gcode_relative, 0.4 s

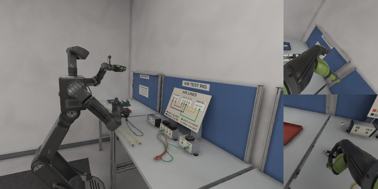R 461 64 43, 1 50 -87, 99 -10 -4, 1, tips 18 35 106, 18 58 107, 7 44 63, -10 41 57, -22 42 52. L 533 253 515, 93 -33 -18, -35 -93 -9, 96, tips 15 12 123, 21 -106 124, 4 -106 125, -13 -107 122, -28 -104 102. Base. Camera 4 -1231 535, 44 88 -18, 90 -44 4

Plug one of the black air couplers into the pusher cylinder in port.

T1 G91 G1 X38.6 Y-32.2 Z21.9 A8.6 B5.9 C-20.6 S0.0
T1 M100 (ring) 0.4 1.9 -0.9
